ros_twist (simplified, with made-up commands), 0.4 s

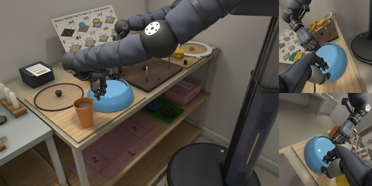R 531 -6 877, 0 0 -100, 22 98 0, 10, tips 15 32 124, 21 56 126, 4 58 126, -12 59 122, -28 61 109. L 567 154 876, 0 0 -100, 22 98 0, 12, tips 15 -34 125, 21 -59 125, 4 -62 125, -12 -59 122, -28 -61 109. Base. Camera 291 866 1396, 13 -82 -56, -99 -15 -1

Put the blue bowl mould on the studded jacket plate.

right_twist: {linear: {x: -0.001, y: 0.000, z: 0.000}, angular: {x: 0.00, y: 0.00, z: 0.00}}
right_gripper: {position: 0.000}
right_thumb: {thumb_x: 0.000, thumb_y: 0.011, thumb_z: 0.000}
right_index: {index_x: 0.000, index_y: -0.008, index_z: 0.000}
right_middle: {middle_x: 0.000, middle_y: -0.012, middle_z: 0.000}
right_ring: {ring_x: -0.001, ring_y: 0.001, ring_z: -0.001}
right_little: {little_x: 0.002, little_y: -0.017, little_z: 0.000}
left_twist: {linear: {x: 0.000, y: 0.000, z: 0.000}, angular: {x: 0.00, y: 0.00, z: 0.00}}
left_gripper: {position: 0.002}
left_thumb: {thumb_x: -0.002, thumb_y: 0.001, thumb_z: 0.000}
left_index: {index_x: 0.000, index_y: 0.015, index_z: 0.000}
left_middle: {middle_x: 0.000, middle_y: 0.015, middle_z: 0.000}
left_ring: {ring_x: 0.000, ring_y: 0.003, ring_z: 0.000}
left_little: {little_x: 0.002, little_y: 0.015, little_z: 0.000}
cmd_vel: {linear: {x: 0.000, y: 0.000}, angular: {z: 0.000}}
